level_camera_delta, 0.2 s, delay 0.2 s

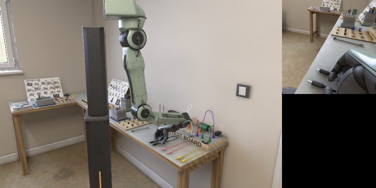R 120 669 1307, -40 88 -25, -53 0 85, 5, tips 22 39 129, 24 73 130, 8 52 89, -14 48 79. Base. Camera 671, 0 23 97, 100 0 0

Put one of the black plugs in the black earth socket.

R500516500500500500499t499500500i499500500m500501499r500500500 B500500500
